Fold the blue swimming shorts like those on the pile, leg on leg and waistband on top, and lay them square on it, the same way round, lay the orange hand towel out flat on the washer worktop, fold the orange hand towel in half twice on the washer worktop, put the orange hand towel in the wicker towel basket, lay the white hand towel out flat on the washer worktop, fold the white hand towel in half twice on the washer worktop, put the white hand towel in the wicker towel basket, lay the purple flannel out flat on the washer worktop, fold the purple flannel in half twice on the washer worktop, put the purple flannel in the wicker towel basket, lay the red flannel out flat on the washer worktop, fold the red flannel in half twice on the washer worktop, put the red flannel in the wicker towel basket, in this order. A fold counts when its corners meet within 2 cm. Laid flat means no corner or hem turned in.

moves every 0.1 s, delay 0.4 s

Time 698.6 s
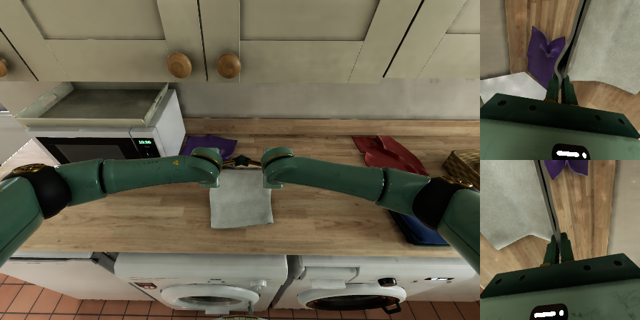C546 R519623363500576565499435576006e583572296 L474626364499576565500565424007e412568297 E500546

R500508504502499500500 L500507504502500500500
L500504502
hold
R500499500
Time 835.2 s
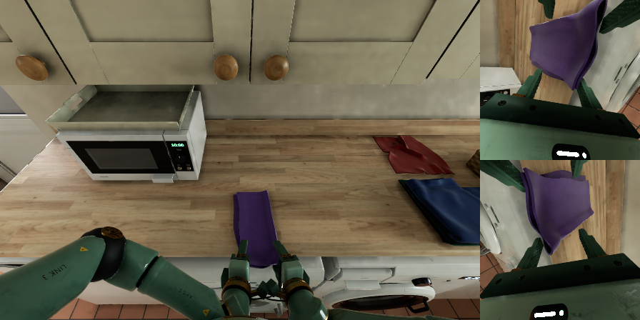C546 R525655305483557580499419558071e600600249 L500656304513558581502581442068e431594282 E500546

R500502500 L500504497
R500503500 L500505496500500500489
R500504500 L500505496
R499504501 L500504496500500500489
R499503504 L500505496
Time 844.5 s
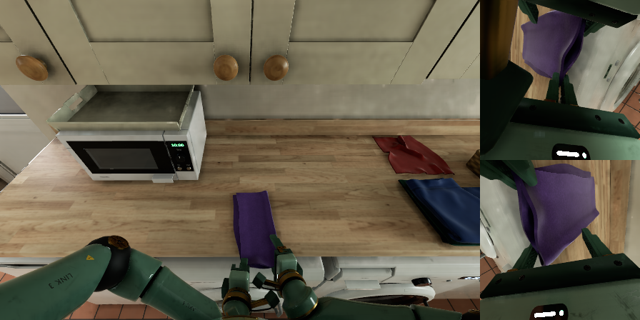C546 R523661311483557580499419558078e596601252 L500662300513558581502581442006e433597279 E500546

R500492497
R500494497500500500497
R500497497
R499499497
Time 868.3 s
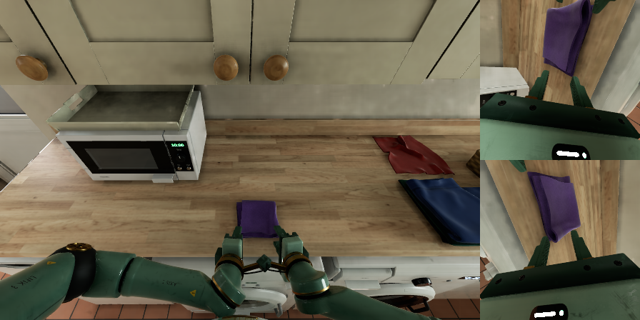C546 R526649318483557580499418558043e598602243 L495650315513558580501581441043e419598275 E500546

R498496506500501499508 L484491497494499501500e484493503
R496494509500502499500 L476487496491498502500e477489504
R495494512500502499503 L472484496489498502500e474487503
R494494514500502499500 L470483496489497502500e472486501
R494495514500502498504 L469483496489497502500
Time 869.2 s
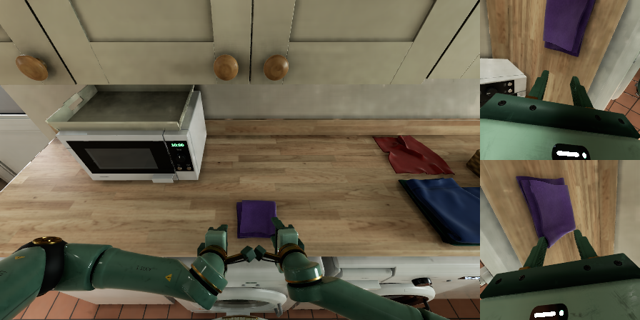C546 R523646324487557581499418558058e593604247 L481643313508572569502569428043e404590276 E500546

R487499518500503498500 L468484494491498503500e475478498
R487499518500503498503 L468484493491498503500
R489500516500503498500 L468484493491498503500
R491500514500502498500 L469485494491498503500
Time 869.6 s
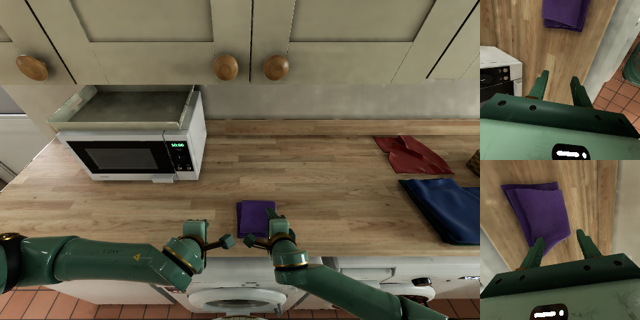C546 R519646331492558581498418558067e584607252 L468636310504582557502557418043e392583274 E500546

R493504511500501499500 L472486495492499502500
R495508508 L477488496493499500500
R497509505 L482491497495500500500
R498507503 L487494498497500500500
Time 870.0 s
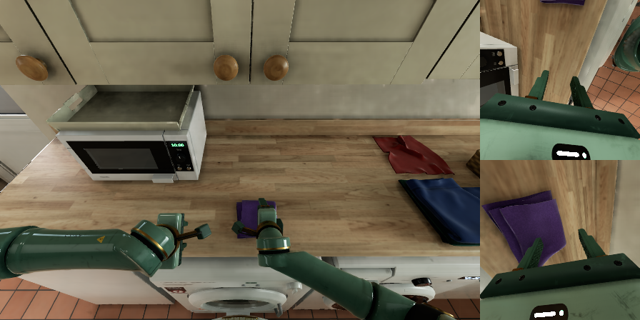C546 R514646339497558582498418558070e575608257 L454629307500589546502546411043e382573271 E500546

L493496499498500500500
R500501500
hold
hold
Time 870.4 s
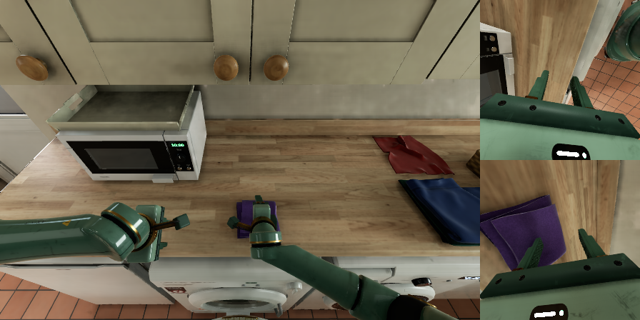C546 R512649342498558582498418558070e573608259 L445624305499592538502538408043e375566267 E500546

hold
hold
hold
R500501500
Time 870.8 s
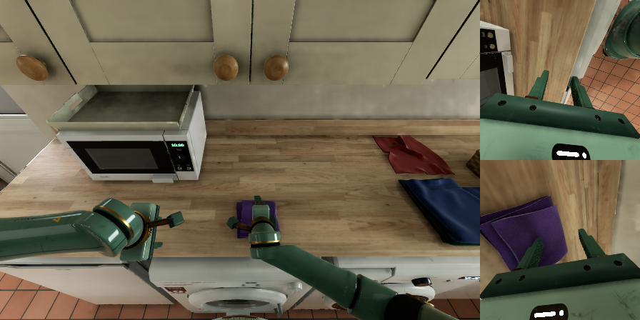C546 R512650342498558582498418558070e572608259 L444624305499593537502537407043e375565267 E500546

hold
hold
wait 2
R500501499
R500501496
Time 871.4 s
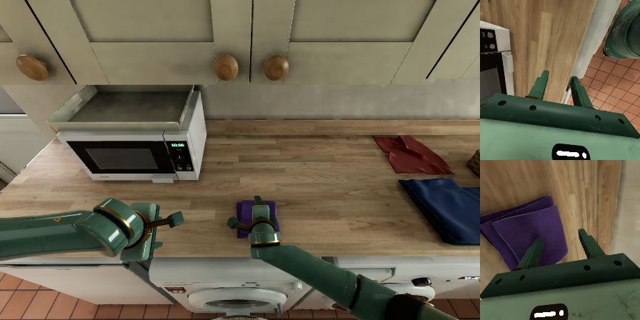C546 R512650342498558582498418558070e572608259 L444624305499593537502537407043e375565267 E500546

R500500492
R501500488
R501500485
R500501484
R500501484
R500500485
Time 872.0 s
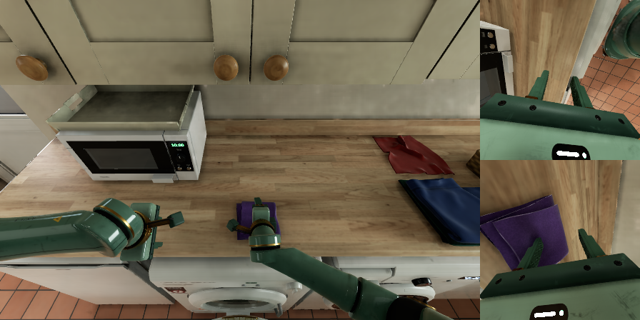C546 R512650339498558582498418558069e573609256 L444624305499593537502537407043e375565267 E500546

R500500485
R501501485
R500501484
R500500484
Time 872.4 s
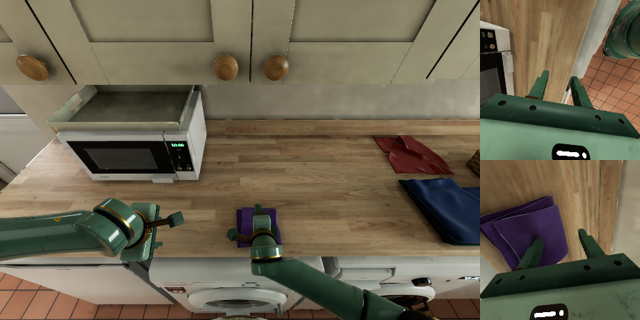C546 R512650333498558582498418558069e575610252 L444624305499593537502537407043e375565267 E500546

R500500484
R500501486
R500501488
R500500491
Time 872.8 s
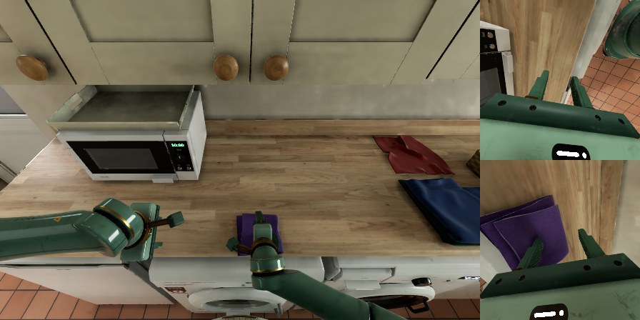C546 R512651326498558582498418558069e576611247 L444624305499593537502537407043e375565267 E500546

R500501494
R500501497
hold
hold
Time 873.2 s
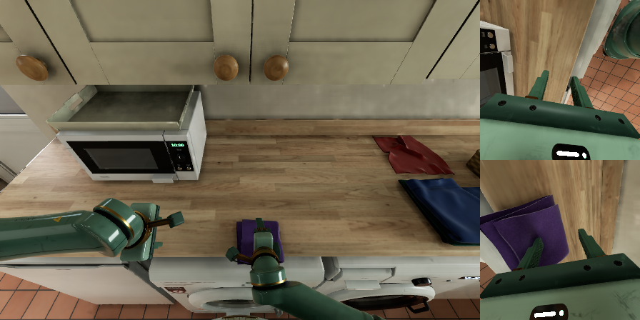C546 R512651321498558582498418558069e577611243 L444624305499593537502537407043e375565267 E500546

R501493498500500500503
R501487496499500500505
R500489489
R499495482500501500503
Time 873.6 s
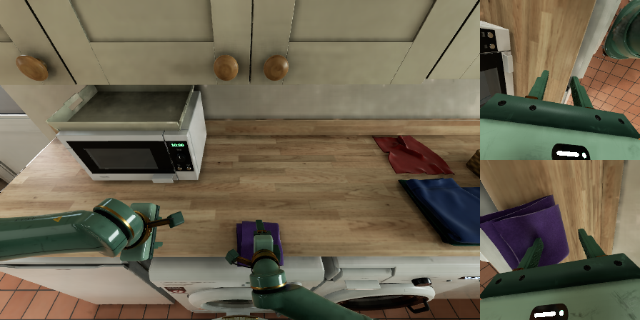C546 R512651320498558582498418558069e577611243 L444624305499593537502537407043e375565267 E500546

R497498475
R496499472500500500503
R495503472
R496508474501500500504
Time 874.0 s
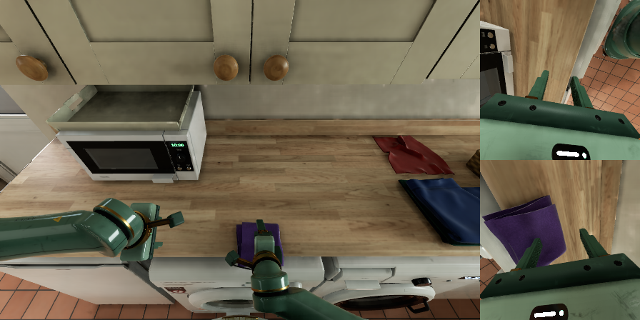C546 R512647316498559581499419559077e577611239 L444624305499593537502537407043e375565267 E500546

R496514478e500500490
R497520482e499500495
R498524491
R498526498500500500504
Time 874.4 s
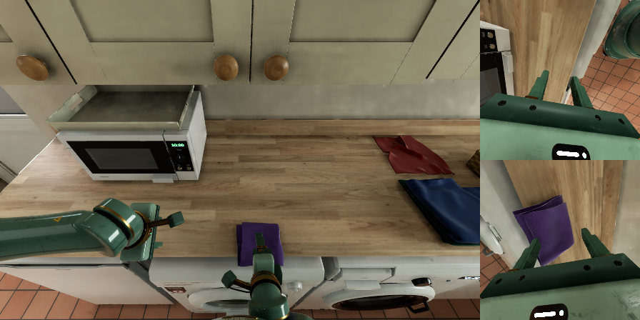C546 R511649304498558581499419558084e577612231 L444624305499593537502537407043e375565267 E500546

R498525504
R497522507
R498517514
R500512521
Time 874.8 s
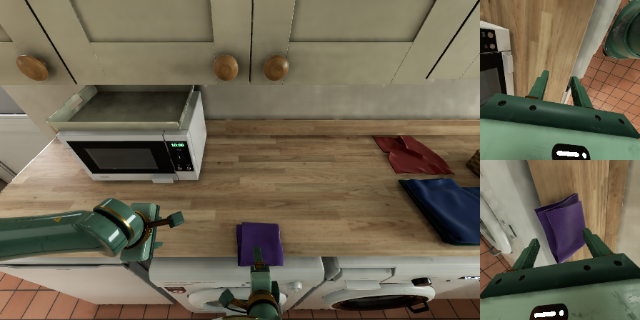C546 R509659300498558582499418558088e576612230 L444624305499593537502537407043e375565267 E500546

R500506523499500500500
R500502520
R500500514
R500499510
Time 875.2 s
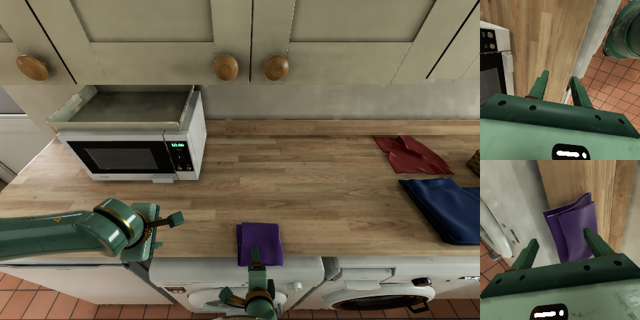C546 R509666306498558582499418558088e573613235 L444624305499593537502537407043e375565267 E500546

R500499505
hold
hold
R500497500
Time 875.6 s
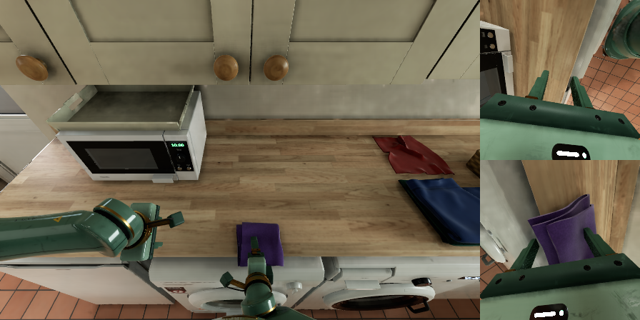C546 R508667312498558581499419558088e571613239 L444624305499593537502537407043e375565267 E500546

R501495500500500500497
R501493499
R500491499500500500496e504499502
R500491499
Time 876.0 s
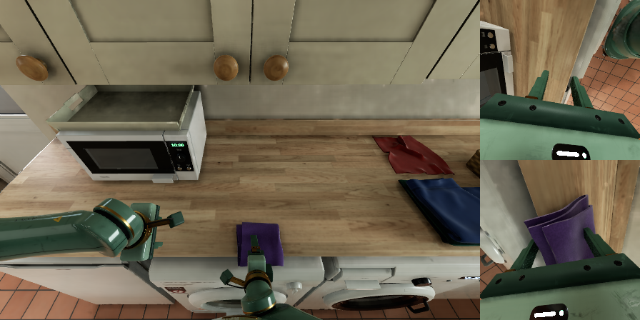C546 R508666313498558581499419558088e571613240 L444624305499593537502537407043e375565267 E500546

R500491498
R500491497
R500491497500500500495
R500491497
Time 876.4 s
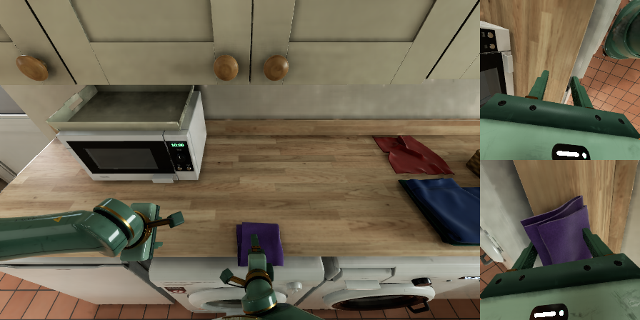C546 R509663313498558581499419558084e573612240 L444624305499593537502537407043e375565267 E500546

R500492496500500500495
R500492496
R500492496500500500496
R500493496
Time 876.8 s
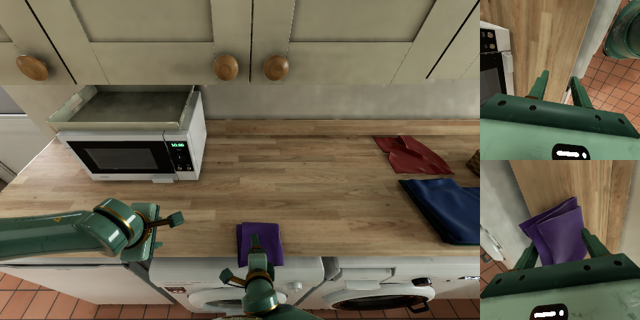C546 R509659311498559581499419559079e574612238 L444624305499593537502537407043e375565267 E500546

R500494496
R500495497
R500497497
hold
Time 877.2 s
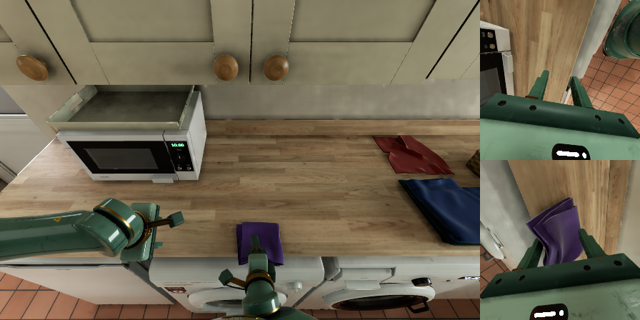C546 R509656310498559581499419559070e574612237 L444624305499593537502537407043e375565267 E500546

R500500500501500500497
R500500500
R500500500500500500500
hold
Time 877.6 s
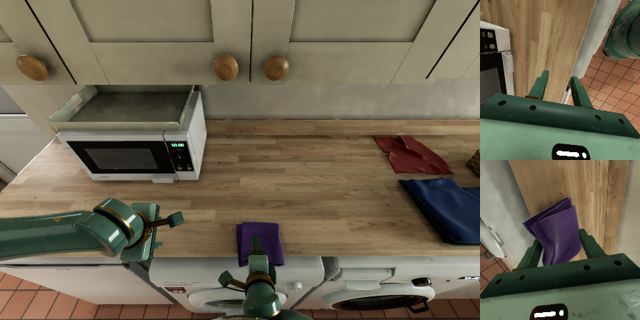C546 R509655308498559581499419559070e575612236 L444624305499593537502537407043e375565267 E500546

hold
hold
L500500499500500500464
hold
hold
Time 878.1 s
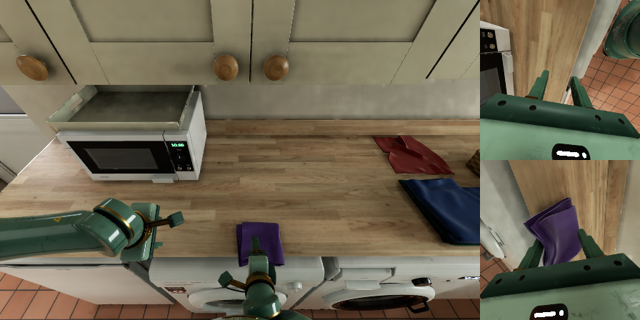C546 R509655309498558581499419558067e575612236 L444624305499593537502537407043e375565267 E500546

L500499500
hold
hold
hold
R500501498500500500491
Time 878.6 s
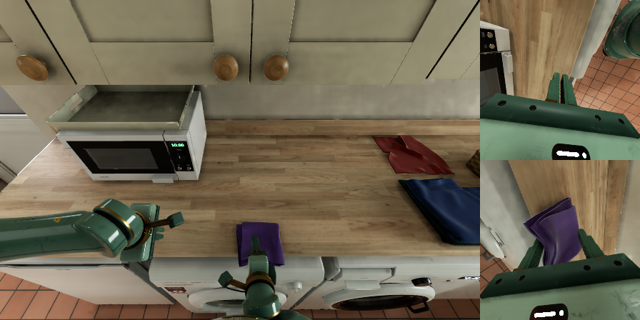C546 R509655309498558581499419558067e575612236 L444624305499593537502537407005e375565267 E500546

R500503497500500500476
R501505495
R501506495500500500484
R500507495
R500507495500500500490
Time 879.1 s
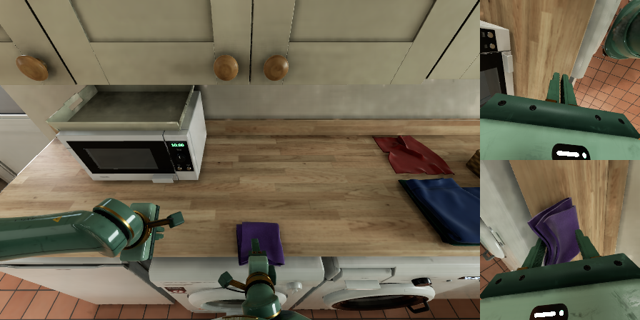C546 R509656308498558581499419558043e575612235 L444624305499593537502537407005e375565267 E500546

R500506495500500500489
R500505495500500500492
R500504496
R500503498
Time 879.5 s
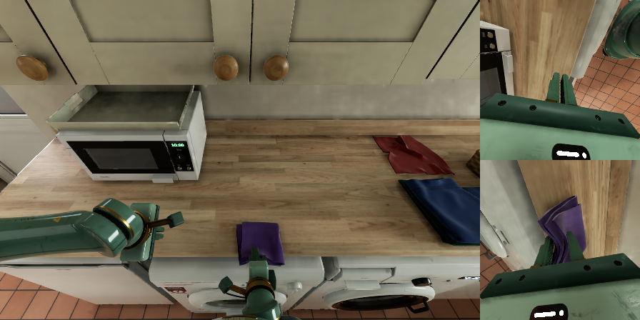C546 R509659306498558581499419558018e575612234 L444624305499593537502537407005e375565267 E500546

R500502499
hold
R500500499500500500496
R500500499500500500490
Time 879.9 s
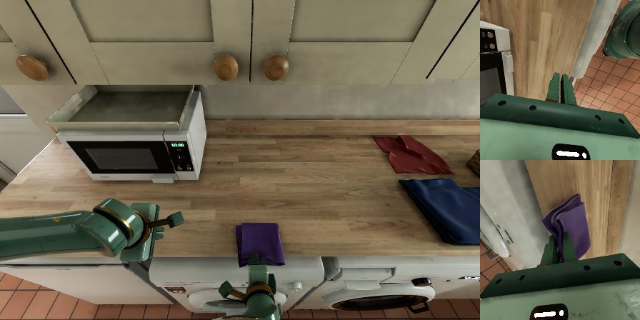C546 R509660305498558581499419558012e574612234 L444624305499593537502537407005e375565267 E500546

R500500500499500500494
R501500500499500500495
R501500500500500500495
R500501500500500500495
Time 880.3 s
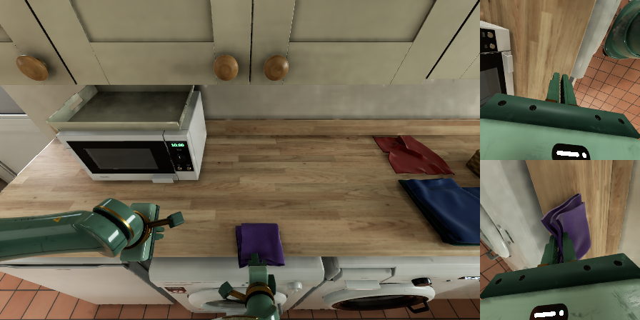C546 R509660304498558582499418558010e574612233 L444624305499593537502537407005e375565267 E500546

hold
hold
hold
hold
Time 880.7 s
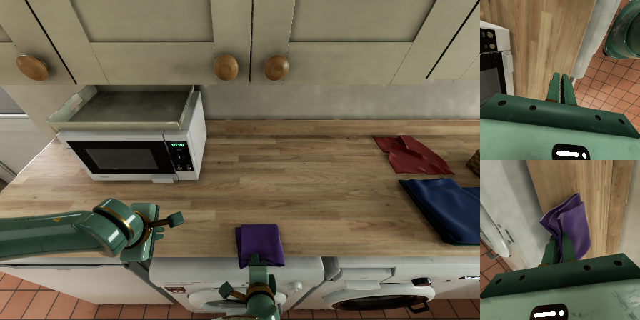C546 R509661304498558581499419558010e575612233 L444624305499593537502537407005e375565267 E500546

Re504499510
Re508497523
R500500501e509495532
R500499502e507494534
Re505493534
R500499501e503492533
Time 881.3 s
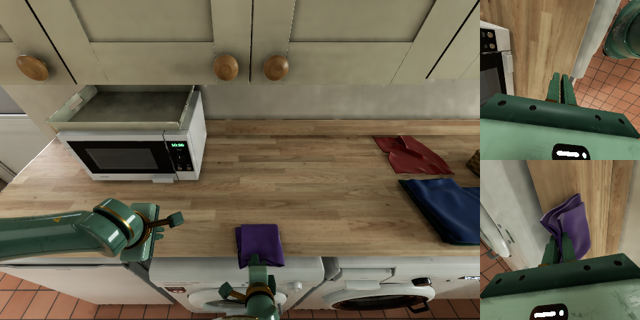C546 R509660304498558581499418558010e575612235 L444624305499593537502537407005e375565267 E500546

R500493505498500500500e503492525
R501486510495500500500e504494515
R502477514493500500500e506494511
R503472516491500500500e506494511
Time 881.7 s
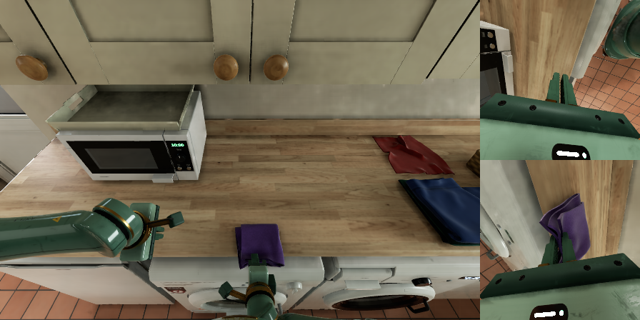C546 R509660304498558581499419558010e578610249 L444624305499593537502537407005e375565267 E500546

R505469517491500500500e507494511
R508468516491501500500e507494511
R511468515491501500500
R513468513491500500500
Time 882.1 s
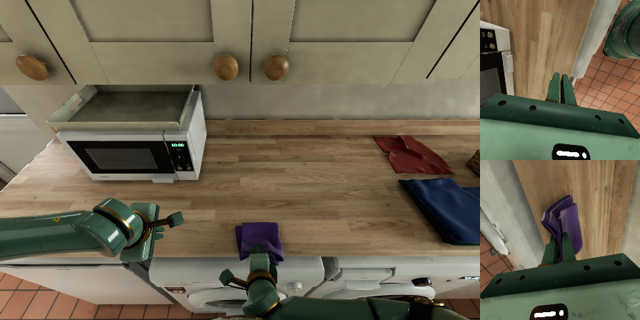C546 R509652309498566575498425566010e581606258 L444624305499593537502537407005e375565267 E500546

R514469512492500500500
R514470511492500500500
R516470510493500499500
R519470508495500499500e508492508
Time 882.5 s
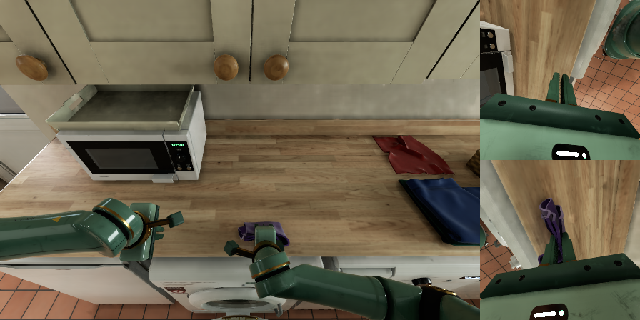C546 R514638316498575566498434575010e584603262 L444624305499593537502537407005e375565267 E500546

R523470507495500500500
R526471506495500500500
R527473504495500500500e519485509 L501500500
R528474503495500500500
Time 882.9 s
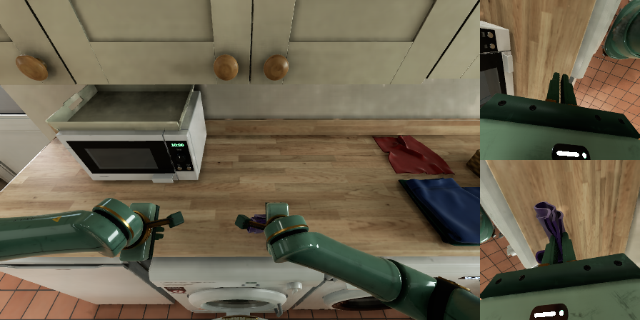C546 R521625320498581559497441581010e587601265 L444624305499593537502537407005e375565267 E500546

R529476503496500500500
R530479503497500500500
R532481502497499500500
R533482502
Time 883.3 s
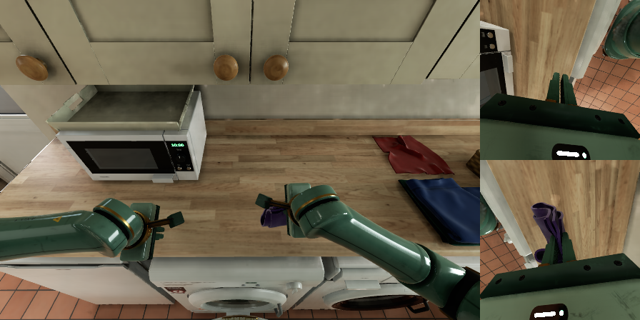C546 R532612322497584554496446584010e595594268 L444624305499593537502537407005e375565267 E500546

R531485501
R527489500499499500500
R521492499
R515494499498500500500
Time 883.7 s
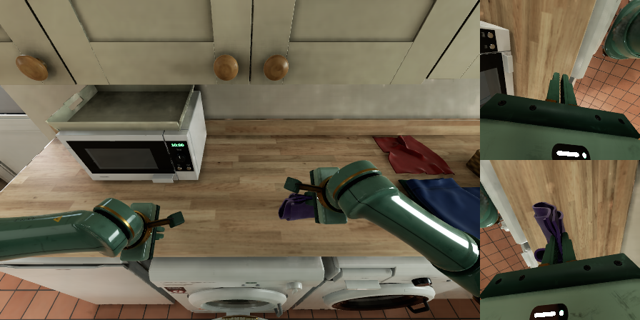C546 R545604323497586551495449586010e607586267 L444624305499593537502537407005e375565267 E500546

R509497499
R503499500
hold
hold
